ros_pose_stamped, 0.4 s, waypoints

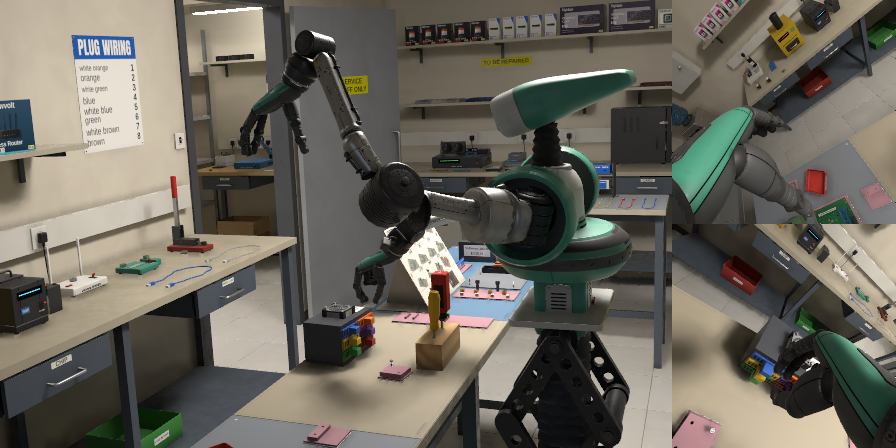R 479 -131 188, 5 1 -100, 99 -12 5, 17, tips 15 31 124, 24 63 125, 6 63 126, -10 40 66, -21 39 59. L 482 331 624, 0 -1 -100, -100 1 0, 96, tips 15 12 123, 21 -106 124, 4 -106 125, -13 -107 122, -28 -104 102. Base. Camera -283 1816 763, 39 -90 -18, -92 -39 -6
right_pose: {position: {x: 0.4789, y: -0.1306, z: 0.1875}, orientation: {x: 0.746, y: 0.665, z: 0.022, w: 0.012}}
right_gripper: {position: 0.0169}
right_thumb: {thumb_x: 0.0148, thumb_y: 0.0312, thumb_z: 0.1239}
right_index: {index_x: 0.0240, index_y: 0.0630, index_z: 0.1250}
right_middle: {middle_x: 0.0061, middle_y: 0.0633, middle_z: 0.1258}
right_ring: {ring_x: -0.0096, ring_y: 0.0403, ring_z: 0.0658}
right_little: {little_x: -0.0211, little_y: 0.0391, little_z: 0.0594}
left_pose: {position: {x: 0.4816, y: 0.3309, z: 0.6245}, orientation: {x: 0.704, y: -0.710, z: 0.001, w: 0.002}}
left_gripper: {position: 0.0960}
left_thumb: {thumb_x: 0.0151, thumb_y: 0.0120, thumb_z: 0.1231}
left_index: {index_x: 0.0211, index_y: -0.1057, index_z: 0.1242}
left_middle: {middle_x: 0.0040, middle_y: -0.1062, middle_z: 0.1253}
left_ring: {ring_x: -0.0125, ring_y: -0.1069, ring_z: 0.1216}
left_little: {little_x: -0.0281, little_y: -0.1044, little_z: 0.1022}
base: {forward: 0.0000, left: 0.0000, turn_left: 0.000}

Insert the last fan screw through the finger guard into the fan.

right_pose: {position: {x: 0.4119, y: -0.1092, z: 0.0744}, orientation: {x: 0.747, y: 0.665, z: 0.000, w: 0.004}}
right_gripper: {position: 0.0171}
right_thumb: {thumb_x: 0.0147, thumb_y: 0.0307, thumb_z: 0.1244}
right_ring: {ring_x: -0.0096, ring_y: 0.0403, ring_z: 0.0654}
right_little: {little_x: -0.0209, little_y: 0.0391, little_z: 0.0595}
left_pose: {position: {x: 0.4821, y: 0.3309, z: 0.6243}, orientation: {x: 0.704, y: -0.710, z: 0.001, w: 0.002}}
base: {forward: 0.0000, left: -0.0002, turn_left: 0.000}
